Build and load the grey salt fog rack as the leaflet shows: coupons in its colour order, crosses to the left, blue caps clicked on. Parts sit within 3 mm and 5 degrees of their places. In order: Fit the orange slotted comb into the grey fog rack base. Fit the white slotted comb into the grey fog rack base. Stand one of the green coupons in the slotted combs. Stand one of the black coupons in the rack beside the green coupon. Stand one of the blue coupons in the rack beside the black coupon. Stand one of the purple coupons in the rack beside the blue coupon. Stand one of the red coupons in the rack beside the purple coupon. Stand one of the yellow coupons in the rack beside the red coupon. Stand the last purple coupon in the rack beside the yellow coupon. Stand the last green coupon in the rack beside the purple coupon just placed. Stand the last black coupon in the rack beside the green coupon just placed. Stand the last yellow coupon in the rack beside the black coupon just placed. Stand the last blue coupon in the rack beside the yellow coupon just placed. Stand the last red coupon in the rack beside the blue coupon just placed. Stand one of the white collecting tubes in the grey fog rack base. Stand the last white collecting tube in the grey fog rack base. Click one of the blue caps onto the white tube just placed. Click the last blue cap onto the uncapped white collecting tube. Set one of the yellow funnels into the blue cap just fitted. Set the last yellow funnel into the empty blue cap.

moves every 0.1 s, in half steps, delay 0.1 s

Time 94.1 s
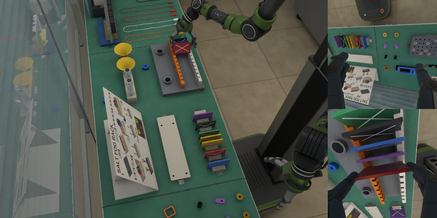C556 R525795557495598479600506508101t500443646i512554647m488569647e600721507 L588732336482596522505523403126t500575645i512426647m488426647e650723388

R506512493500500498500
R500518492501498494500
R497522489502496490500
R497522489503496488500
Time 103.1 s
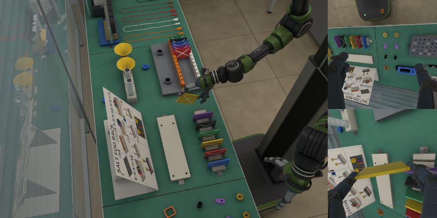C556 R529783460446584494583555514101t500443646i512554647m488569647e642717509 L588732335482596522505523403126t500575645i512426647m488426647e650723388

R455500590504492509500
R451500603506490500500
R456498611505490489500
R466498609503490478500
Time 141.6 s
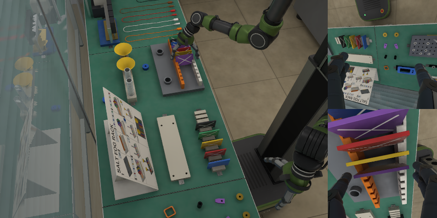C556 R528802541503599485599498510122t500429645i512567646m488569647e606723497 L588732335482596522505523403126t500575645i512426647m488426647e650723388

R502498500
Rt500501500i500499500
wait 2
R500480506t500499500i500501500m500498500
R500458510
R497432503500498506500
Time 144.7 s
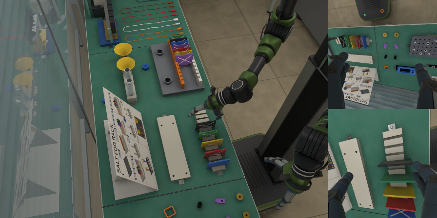C556 R548794436477597510597521512118t500432645i512567647m488567647e622722503 L588732335482596522505523403126t500575645i512426647m488426647e650723388

R524562452508504475500
R511558480503502486500
R505550495
R501544502
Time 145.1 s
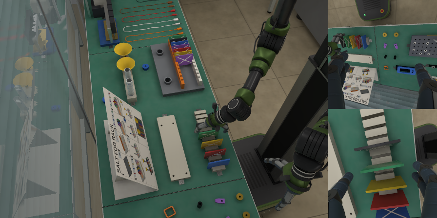C556 R554804425496598517599503510118t500432645i512567647m488567647e614723489 L588733335482596522505523403126t500575645i512426647m488426647e650723388

R500532502
hold
hold
hold
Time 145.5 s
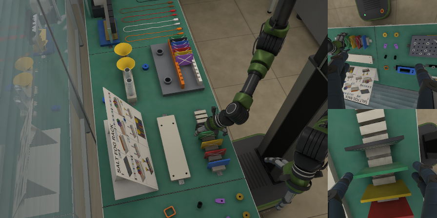C556 R554810425497598517599502510118t500432645i512567647m488567647e612723487 L588732335482596522505523403126t500575645i512426647m488426647e650723388

hold
Rt500504500i500497500m500502500
Rt500511500i500486502
Ri500484502m500502500
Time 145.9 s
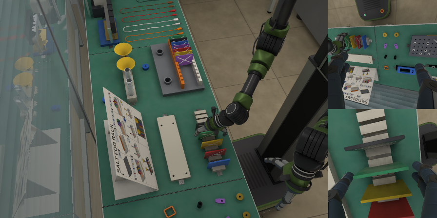C556 R554811425497598517599502510115t500434645i512565647m488568647e612723487 L588733335482596522505523403126t500575645i512426647m488426647e650723388

Ri500485501
Rt500503500i500488499
Rt500505501i500485500
Rt500508501i500481499
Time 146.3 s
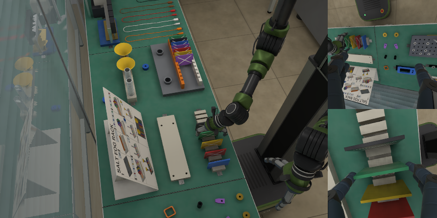C556 R554811425497598517599502510104t500440645i512553648m488569646e612723487 L588733335482596522505523403126t500575645i512426647m488426647e650723388

Rt500511502i500477499
Rt500514502i500477499
Rt500517502
Rt500521502
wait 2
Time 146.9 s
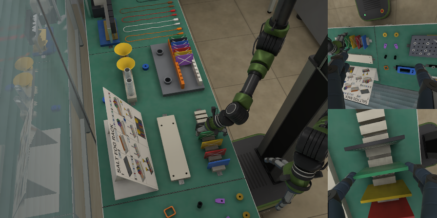C556 R554811425497598517599502510102t500441645i512552648m488569646e612723487 L588733335482596522505523403126t500575645i512426647m488426647e650723388

R501478502
R501456502
R501430502
R499414506500498502500
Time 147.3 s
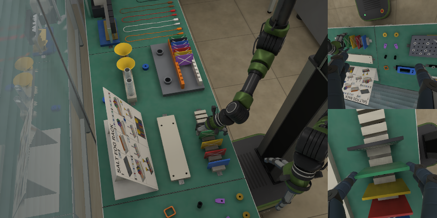C556 R553808425496598517599502510101t500443646i512553647m488569646e613723488 L588733335482596522505523403126t500575645i512426647m488426647e650723388

R490404522495498513500
R480404547489496526500
R466420578483490541500
R451440603480484555500
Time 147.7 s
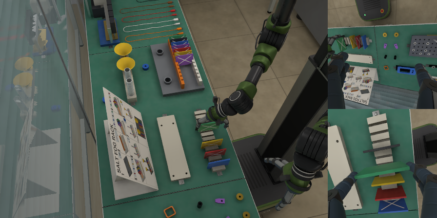C556 R552792428490599514599509511101t500443646i512554647m488569646e617723496 L588733335482596522505523403126t500575645i512426647m488426647e650723388

R444462616481480559500
R443478613483478558500
R443488605488478549500
R445496596492478539500
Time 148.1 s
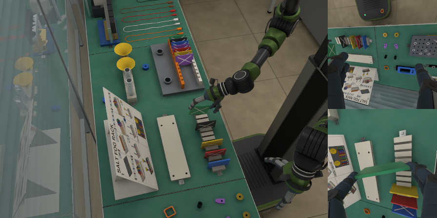C556 R541784446458591500589541518101t500443646i512554647m488569647e633719513 L588732335482596522505523403126t500575645i512426647m488426647e650723388

R452500583498482526500
R457500574502484517500
R459500572504486507500
R458498578509488498500
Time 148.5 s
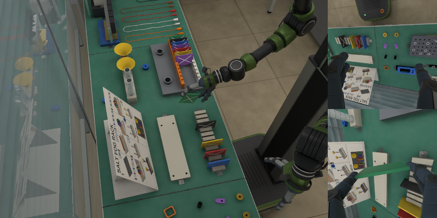C556 R531782460442581492578558526101t500443646i512554647m488569647e647715509 L588732335482596522505523403126t500575645i512426647m488426647e650723388

R459498582511488488500
R465498584512490478500
R472502586510494468500
R483498599508500461500
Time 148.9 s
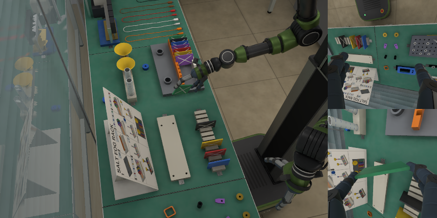C556 R524782473447584492578553535101t500443646i512554647m488569647e648717495 L588732335482596522505523403126t500575645i512426647m488426647e650723388

R494492616503506455500
R508486634497514456500
R519482647491520461500
R526484651485524467500
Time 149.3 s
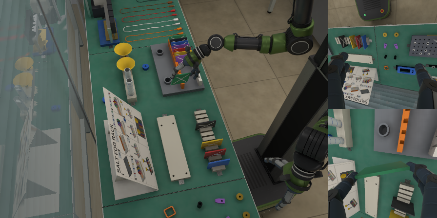C556 R522782492469595494589532534101t500443646i512554647m488569647e639720485 L588733335482596522505523403126t500575645i512426647m488426647e650723388

R530486654484524471500
R526498653484524473500
R520512651484522475500
R511536629484518480500
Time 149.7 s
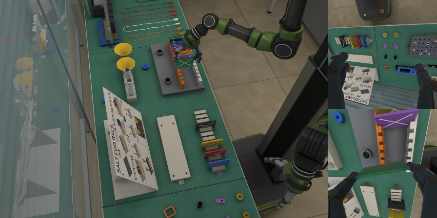C556 R527780518485598488597517518101t500443646i512554647m488569647e626722483 L588732335482596522505523403126t500575645i512426647m488426647e650723388

R506554598490514483500
R504558559495508488500
R503550528
R502530507
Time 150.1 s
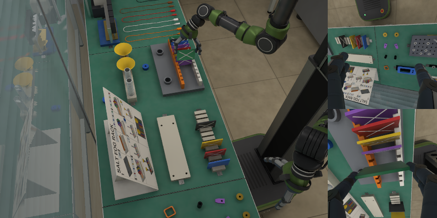C556 R529788537495598481599507508101t500443646i512554647m488569647e613723492 L588732336482596522505523403126t500575645i512426647m488426647e650723388

hold
hold
hold
hold
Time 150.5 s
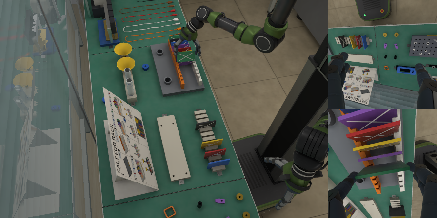C556 R529792538496598481600506508101t500443646i512554647m488569647e612723493 L588732335482596522505523403126t500575645i512426647m488426647e650723388

R502500500
R502502500
R500504498496502501500
R499508496
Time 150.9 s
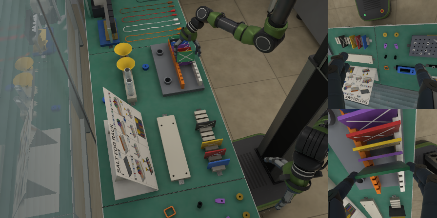C556 R529792538496598481600506508101t500443646i512554647m488569647e612723493 L588732335482596522505523403126t500575645i512426647m488426647e650723388

R501510494496502501500
R505512495
R509510498
R511510499
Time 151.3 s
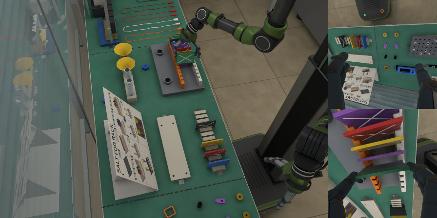C556 R529794537495598479600506507101t500443646i512554647m488569647e611723493 L588732335482596522505523403126t500575645i512426647m488426647e650723388

R509512496
R504516493500500498500
R498520491501498494500
R496522491502496490500
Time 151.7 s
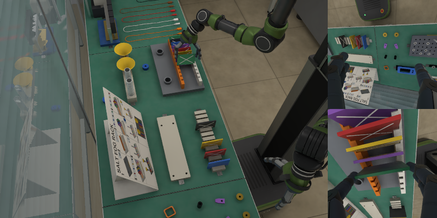C556 R530797537495598479600506506101t500443646i512554647m488569647e612723493 L588732335482596522505523403126t500575645i512426647m488426647e650723388

R496522491503494488500
R496518491502496490500
R500512494
R501506496
